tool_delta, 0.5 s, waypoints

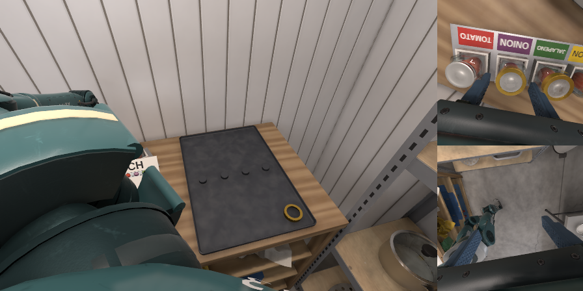R 339 196 -357, 0 100 0, 35 0 -94, 110. L -410 524 552, 0 100 -1, -85 0 -52, 69. Base. Head 50 42. Camera 633, 0 67 74, 100 0 0

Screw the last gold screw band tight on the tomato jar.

R500500500 L565426449500500466505 B500500500 E500500
